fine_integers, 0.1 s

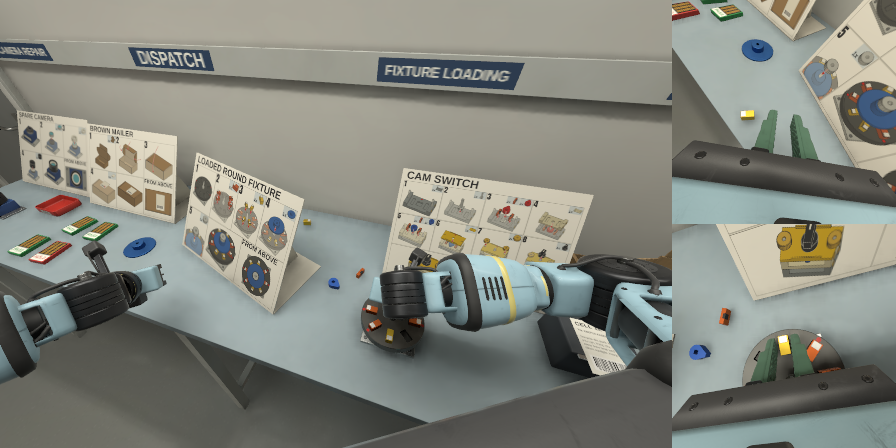R 430 -231 58, 49 -28 -83, -51 -86 0, 20. L 585 341 97, 78 15 -61, 19 -98 0, 20. Base. Head -12 40. Camera 122 -18 573, 75 -16 -64, -21 -98 0
43008,-23143,5760,27632,-7508,8510,2000,58502,34143,9728,-27391,-2585,-13405,2014,0,0,0,-2101,6964

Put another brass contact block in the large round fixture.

43084,-23262,7160,27637,-7504,8506,2000,58626,34707,9621,-27223,-2953,-13464,5414,-4,-5,0,-2086,6969
